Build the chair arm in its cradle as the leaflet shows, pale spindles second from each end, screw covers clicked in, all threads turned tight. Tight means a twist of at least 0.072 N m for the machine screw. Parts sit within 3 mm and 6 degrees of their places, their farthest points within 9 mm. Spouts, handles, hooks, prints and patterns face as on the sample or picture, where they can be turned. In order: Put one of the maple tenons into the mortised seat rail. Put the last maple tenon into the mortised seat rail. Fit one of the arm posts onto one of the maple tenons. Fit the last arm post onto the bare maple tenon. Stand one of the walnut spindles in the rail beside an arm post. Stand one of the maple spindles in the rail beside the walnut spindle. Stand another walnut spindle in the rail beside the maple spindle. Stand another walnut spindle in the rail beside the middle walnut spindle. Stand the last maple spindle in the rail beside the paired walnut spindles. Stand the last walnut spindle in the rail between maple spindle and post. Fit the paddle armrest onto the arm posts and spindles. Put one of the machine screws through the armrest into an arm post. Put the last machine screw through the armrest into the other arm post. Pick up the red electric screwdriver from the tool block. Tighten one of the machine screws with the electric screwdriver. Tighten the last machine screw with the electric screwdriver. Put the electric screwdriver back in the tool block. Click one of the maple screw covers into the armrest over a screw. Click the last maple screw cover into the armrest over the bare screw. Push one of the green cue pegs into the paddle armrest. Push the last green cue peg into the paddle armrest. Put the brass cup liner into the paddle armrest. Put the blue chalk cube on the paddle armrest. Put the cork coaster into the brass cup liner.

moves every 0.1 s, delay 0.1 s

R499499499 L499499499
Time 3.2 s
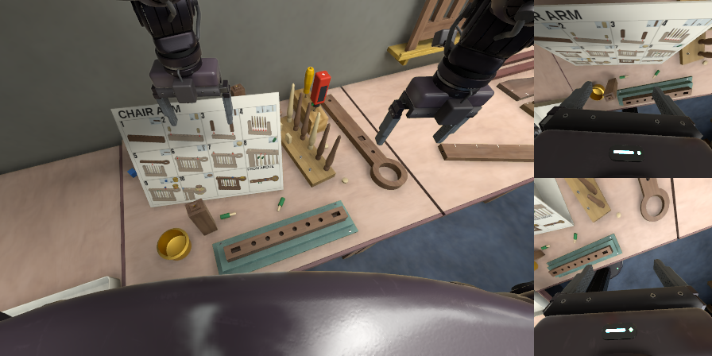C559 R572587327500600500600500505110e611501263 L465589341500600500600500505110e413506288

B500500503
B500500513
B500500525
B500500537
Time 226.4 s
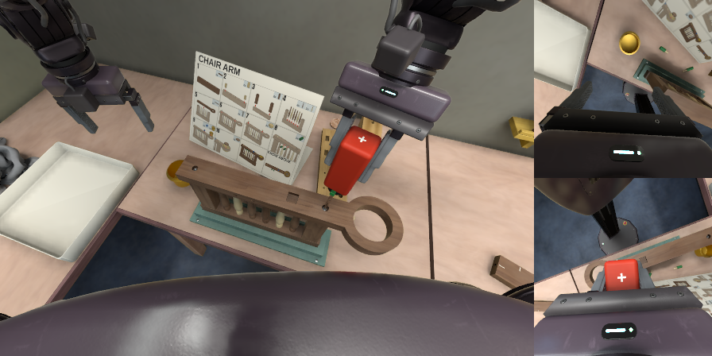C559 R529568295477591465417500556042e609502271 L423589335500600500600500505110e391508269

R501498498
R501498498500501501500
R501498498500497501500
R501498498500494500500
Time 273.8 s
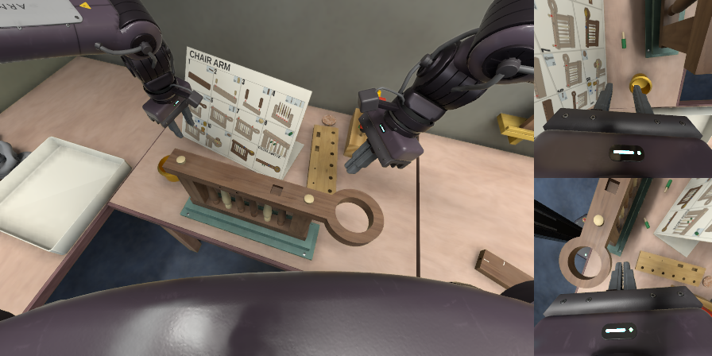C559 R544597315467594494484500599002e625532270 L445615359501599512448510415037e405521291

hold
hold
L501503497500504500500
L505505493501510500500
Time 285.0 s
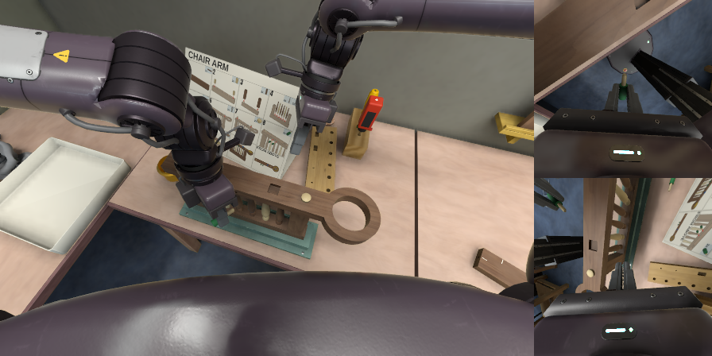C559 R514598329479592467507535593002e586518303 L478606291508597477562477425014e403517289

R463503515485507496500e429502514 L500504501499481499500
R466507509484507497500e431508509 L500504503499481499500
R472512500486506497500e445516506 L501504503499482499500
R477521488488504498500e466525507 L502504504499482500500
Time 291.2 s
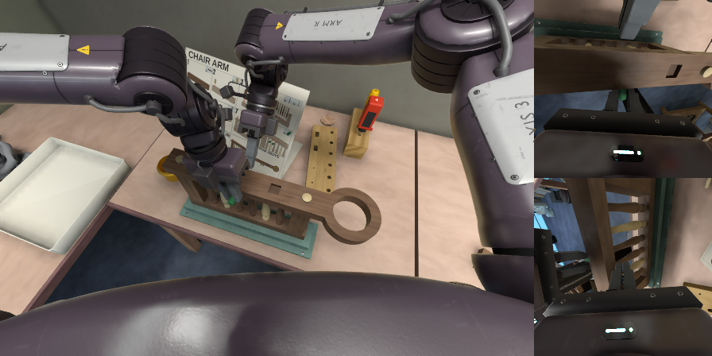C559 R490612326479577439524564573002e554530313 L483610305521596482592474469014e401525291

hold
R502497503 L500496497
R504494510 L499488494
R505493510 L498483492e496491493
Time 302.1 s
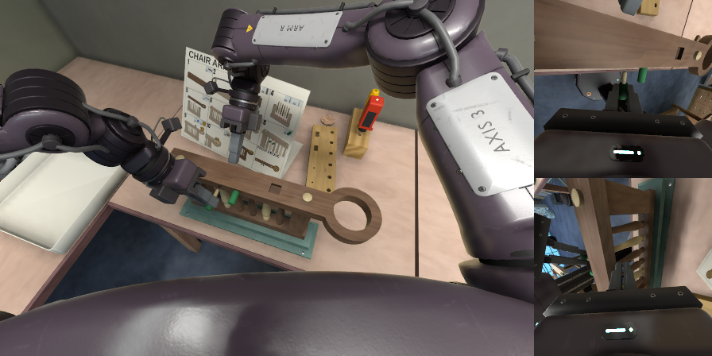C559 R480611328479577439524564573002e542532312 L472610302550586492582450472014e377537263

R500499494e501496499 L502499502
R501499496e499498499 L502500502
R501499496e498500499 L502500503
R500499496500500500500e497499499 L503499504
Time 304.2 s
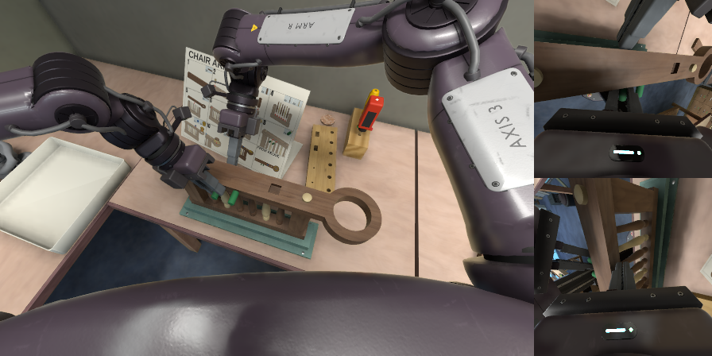C559 R480611326480577440525563573001e545530312 L474610308549586491582450472014e381536270

hold
hold
R501500497 L501498499e499496498
R502500500 L500498497e500496497
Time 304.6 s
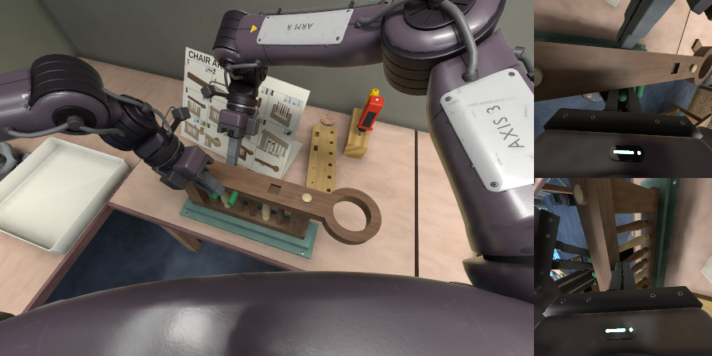C559 R479611326479577440525564573002e545530312 L474610308549586491582450472014e380536270

R504500505 L500498497e499500498
R505499508
R503499505
hold
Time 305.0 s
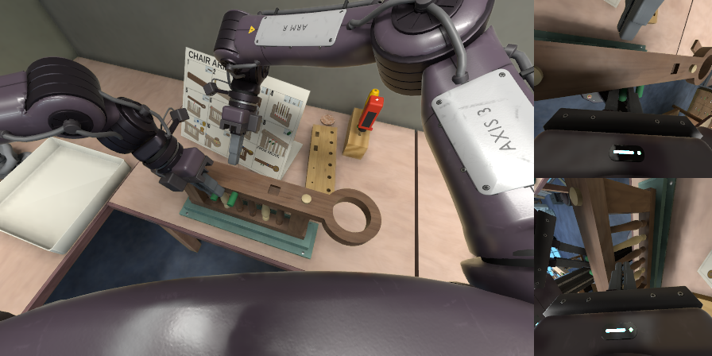C559 R480611329479577439525564573002e543530311 L474610308550586493582450472014e380536269

hold
R502499498
L500498498500500500540
L500498499500500500540
L501498499500500500540
L501498499500500500540
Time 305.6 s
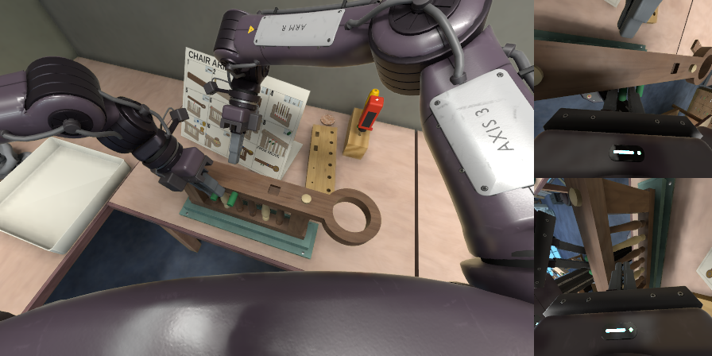C559 R480611329480577439525564573002e542530311 L474610308550586492582450472025e380536269

L501499499500500500540
L501500499501500500540
L501500499501500500540
L501499498500500500539
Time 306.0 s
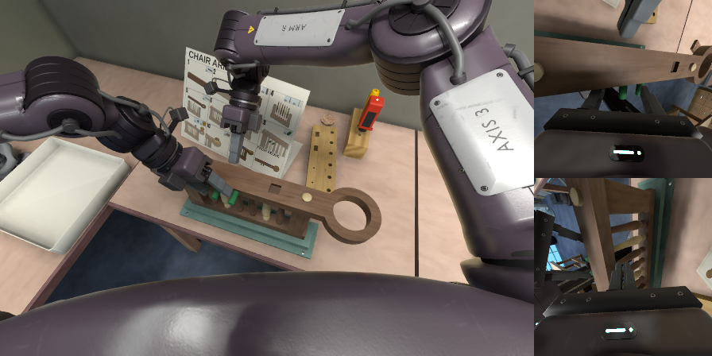C559 R481611329480577439525564572002e542530311 L474610308550586493582450472072e380536269

hold
hold
R503499499 L501498498
R509495506502501500500 L500488494
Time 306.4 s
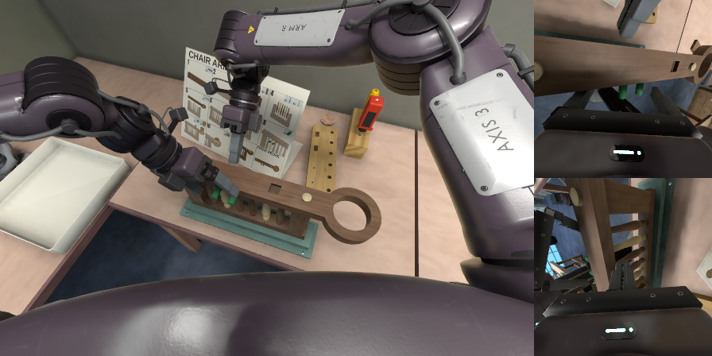C559 R481611329480577439525564572002e542530311 L474609308550586493582450472104e380536268

R518490513504501500500 L496477491
R533488510509502501500 L485471494503500503500
R545488506515504501500 L473470501506501505500
R551487505517504501500 L466478513508502507500
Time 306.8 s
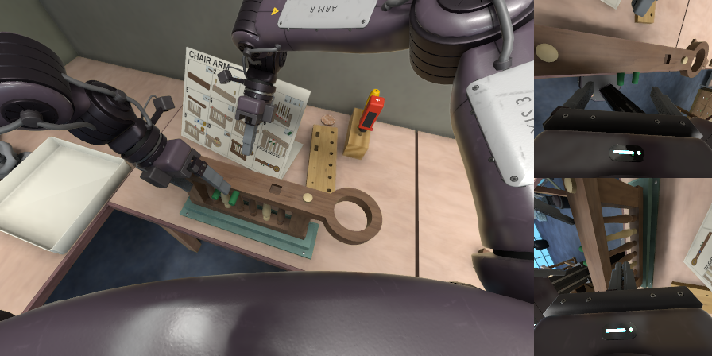C559 R491608334477582448526557578002e552526311 L469600306548588495583453470104e378534263

R551487505517504501500e566485484 L463487524508502508500
R549487505517503502500 L461496533508502507500
R548487506517503502500 L461503537509503507500e502495502
R549487506517502502500 L462507537509503507500
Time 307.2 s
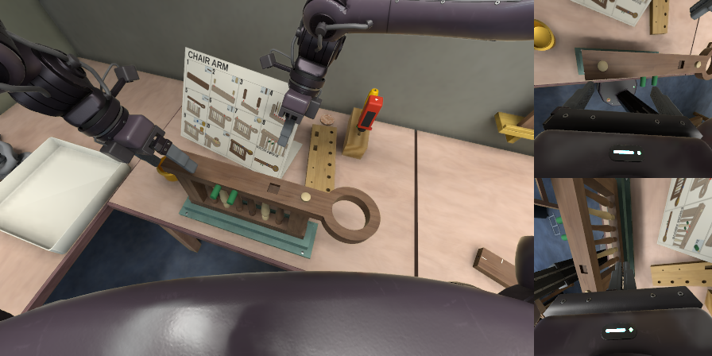C559 R512602337473592473530535589002e583521306 L452595317539592505586466463104e375534258

R550486505517502502500 L463508536509503507500
R550486505517501502500 L463513533509504507500
R548487505517501502500e540504462 L464518532510504507500
R539489504513501501500 L468526529509503506500
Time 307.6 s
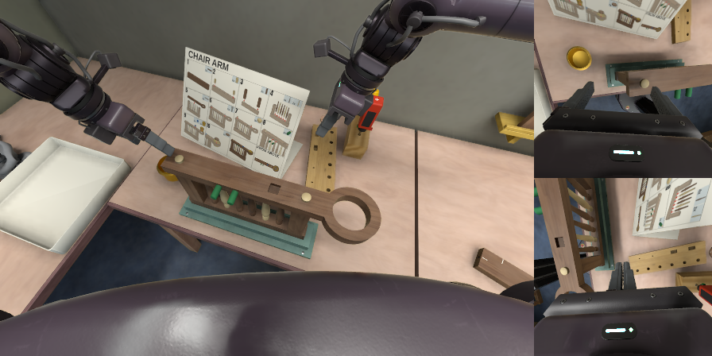C559 R534596340469595499532511594002e607520290 L435600333531594516586480454104e375533258

R527492502509500501500 L473533527508503505500
R514496501505500500500 L477540525507504504500
L481544522506504503500e503508511
L484545520505503503500e505508515
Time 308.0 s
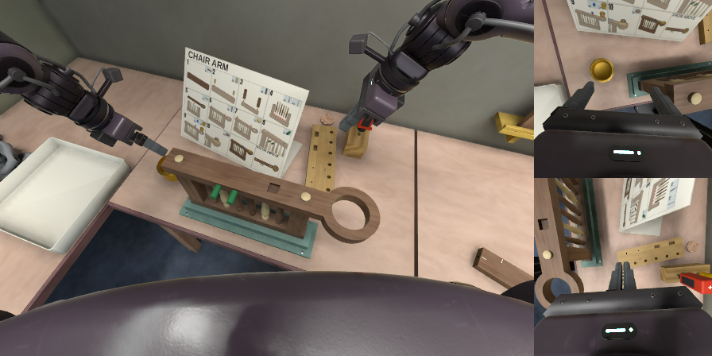C559 R544593342467594511532500595002e617523279 L424615345526594524584490447104e375537260

L487545518505502503500e505508515
L489546516505502503500e508510519
L491544515505503502500e509512520
L493537512504502502500
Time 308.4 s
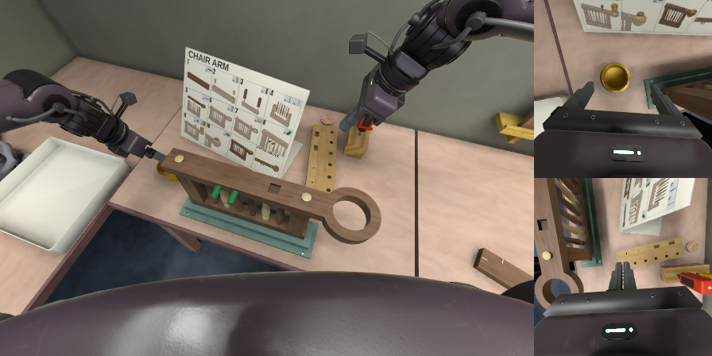C559 R544593342468594511532500595002e617523278 L419634353523593529582497444104e377541266

L495527508503501501500
L498514503502501501500
hold
hold
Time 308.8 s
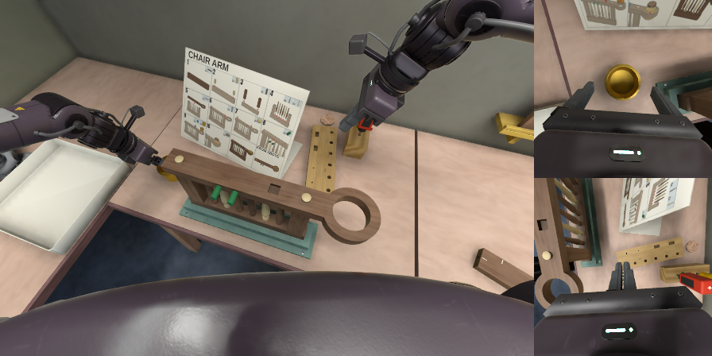C559 R544594342468594511532500595002e617523278 L417644356523592532581500442104e379544270

L500499499500500500500
hold
hold
hold
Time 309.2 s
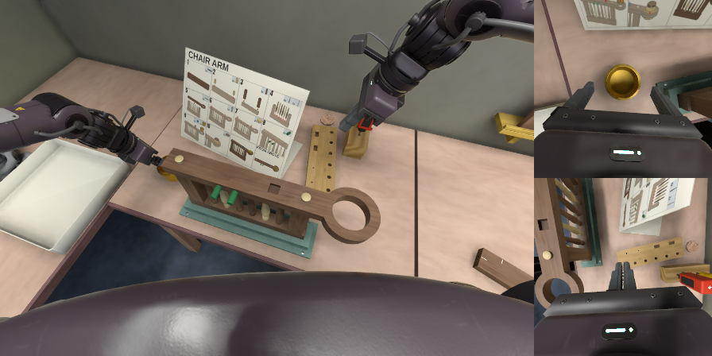C559 R544594342468594511532500595002e617523279 L417644356523592532581500442104e379544271

hold
hold
R500499499 L500499499
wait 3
L503511502
L505523505
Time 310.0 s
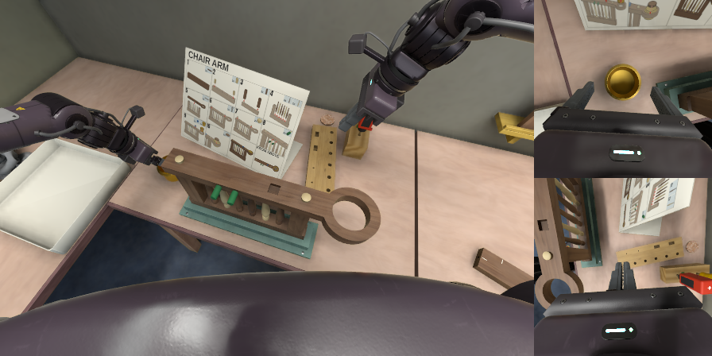C559 R544593342468594511532500595002e617523279 L417645356523592532581500442104e379545271

L506526507
R501500500 L506520506
L504511503
hold
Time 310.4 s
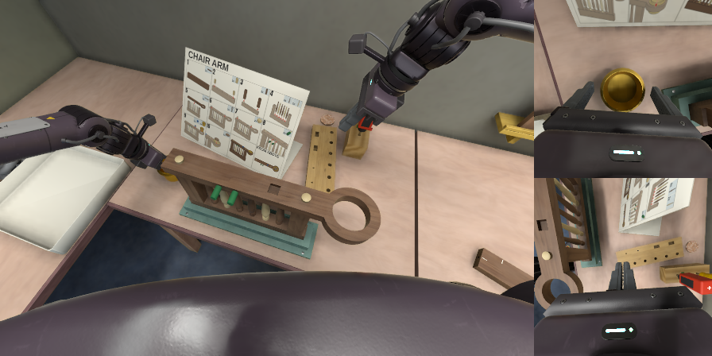C559 R544594342468594511532500595002e617523278 L419655359523592531581500441104e383549276

hold
L500498498
hold
hold
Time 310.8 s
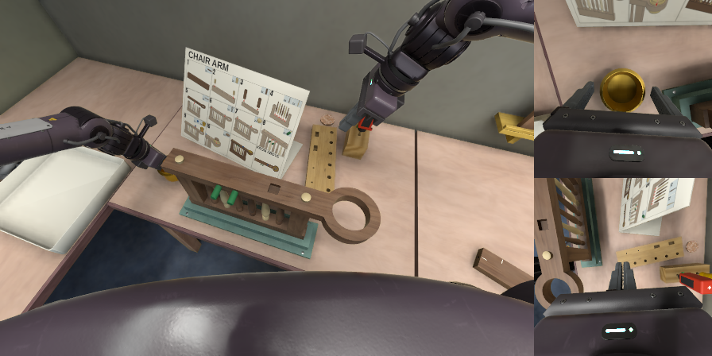C559 R544594342468594511532500595002e617523279 L419656359523592532581500442104e383549277

L500499499500500500460
L500499499500500500460
L500499499500500500460
hold
hold
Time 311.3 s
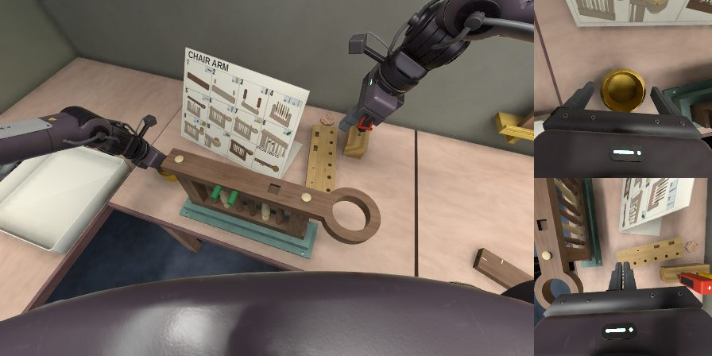C559 R544594342468594511532500595002e617523279 L419656359523592532581500442104e383549277

L501499499500500500460
L501499499500500500460
L501499499500500500490
L501492499500500500490
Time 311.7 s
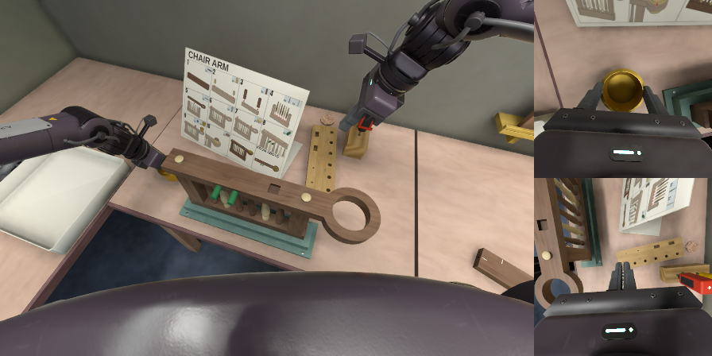C559 R544594342468594511532500595002e617523279 L419656359523592532581500442073e383549277

L502479499500500500490
L510466499501502500500e499484497
L522459496500505500500
L531456495500507500500
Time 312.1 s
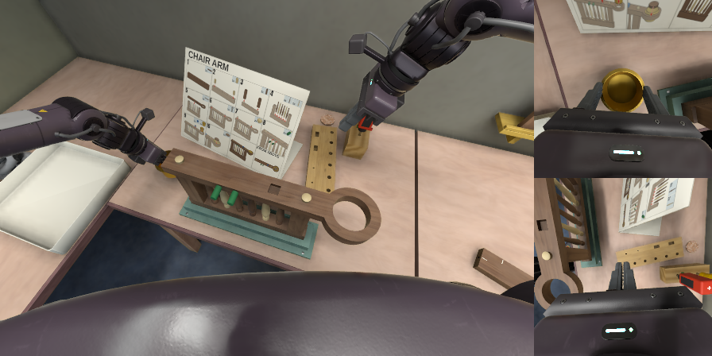C559 R544594342468594511532500595002e617523278 L421648359523592532580500441073e382546275

L534457495500508500500
L535458495500508499500
L536458494500508499500
L536459493501508500500e508481507
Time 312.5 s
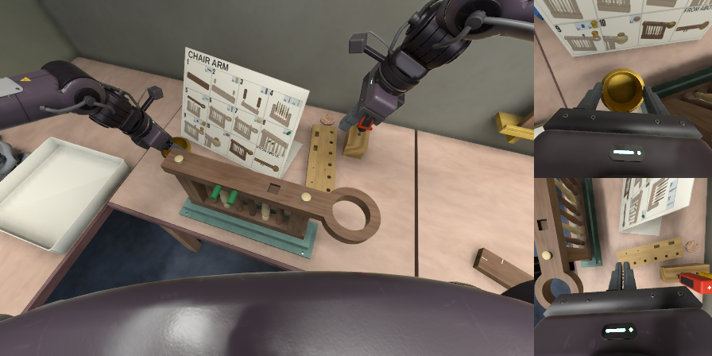C559 R544593342468594511532500595002e617523279 L435629358527592529573500432073e382539275

L536460492501508500500
L537461490500508499500
L538462489500509499500
L539464487500509500500
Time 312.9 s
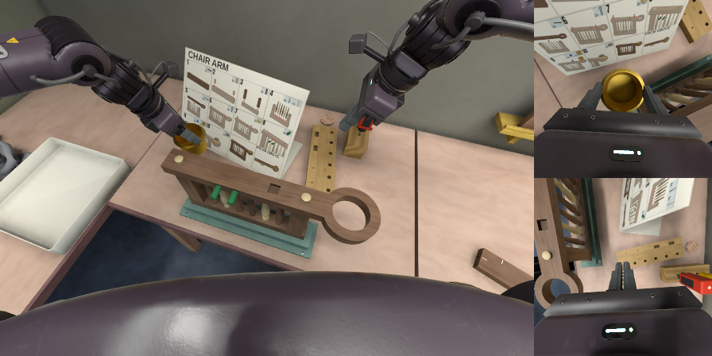C559 R544594342468594511532500595002e617523279 L451612354531592526564500423073e386531278

L539466485500509500500e515483511
L540468483500510500500e516481510
L541471480500511499500e517483510
L542476476500511499500
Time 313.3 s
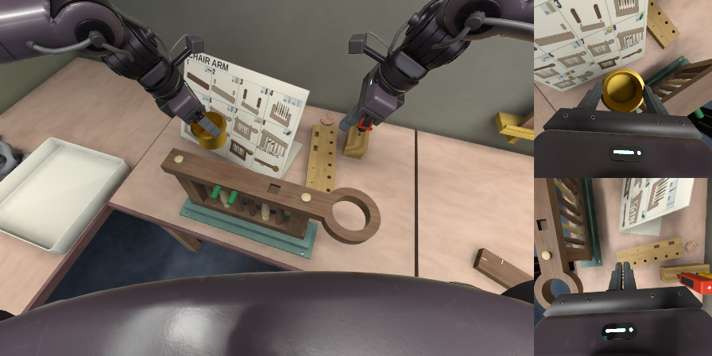C559 R544594342468594511532500595002e617523278 L468597348534592521552500415073e391524281

L543481471501511500500
L542485469501511500500
L542487469500512499500
L543488469499512499500e523489513
